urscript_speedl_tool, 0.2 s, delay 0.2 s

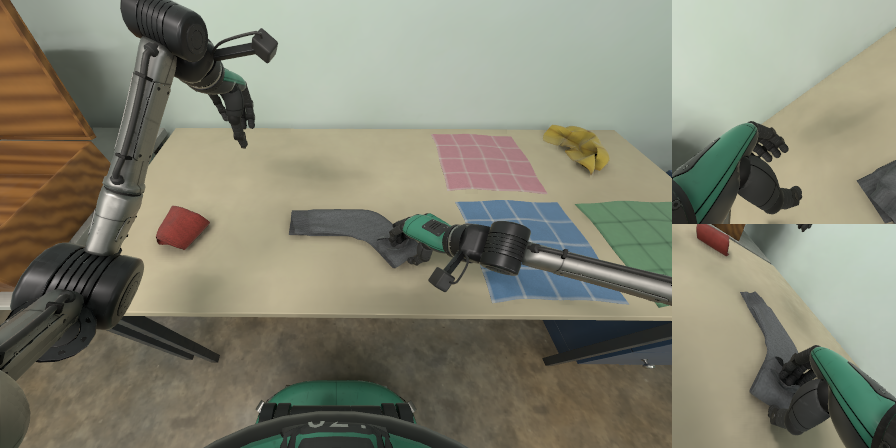R 154 482 296, -10 98 14, -57 -18 80, 37, tips 15 21 124, 21 73 125, 4 71 125, -13 72 122, -27 74 110. L -181 280 449, -1 100 0, 6 0 -100, 51, tips 15 -14 124, 21 -79 125, 4 -80 125, -12 -80 121, -27 -82 109. Base. Head 0 45. Camera 1285, 0 79 61, 100 0 0

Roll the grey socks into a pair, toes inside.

speedl(in_tool([-0.002, 0.007, 0.004, 0.06, -0.01, 0.01]), a=5) # right
rq_move(235) # right
set_thumb([0.010, 0.114, -0.032]) # right
set_index([0.000, -0.054, -0.012]) # right
set_middle([0.000, -0.039, -0.010]) # right
set_ring([0.000, -0.024, 0.000]) # right
set_little([0.000, -0.026, -0.003]) # right
speedl(in_tool([0.000, 0.000, 0.000, 0.00, 0.00, 0.00]), a=5) # left
rq_move(121) # left
set_thumb([0.000, 0.000, 0.000]) # left
set_index([0.000, 0.000, 0.000]) # left
set_middle([0.000, 0.000, 0.000]) # left
set_ring([0.000, 0.000, 0.000]) # left
set_little([0.000, 0.000, 0.000]) # left
set_base([0.000, 0.000, 0.00])
set_head([0.00, 0.00])
